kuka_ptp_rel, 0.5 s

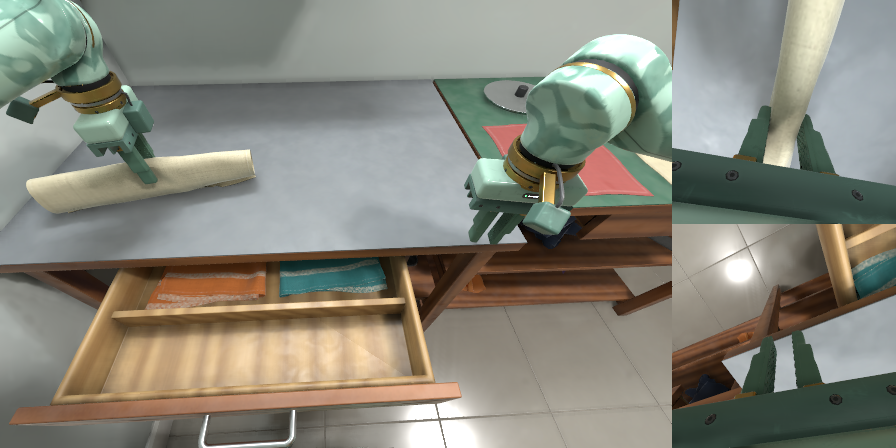R joints 106 59 -80 126 -128 119 -143, 465 -243 831, 0 0 -100, 18 98 0, 18. L joints 104 46 -72 83 130 -129 3, 623 305 847, 0 0 -100, 98 18 0, 28. Torso joints 136. Base. Head -3 52. Camera 242 -4 1157, 61 -3 -79, -5 -100 0

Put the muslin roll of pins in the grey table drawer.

L: PTP_REL {A1 0.35, A2 -0.56, A3 -0.56, A4 1.41, A5 0.36, A6 -0.01, A7 1.16}
L: GRIP(22.0)
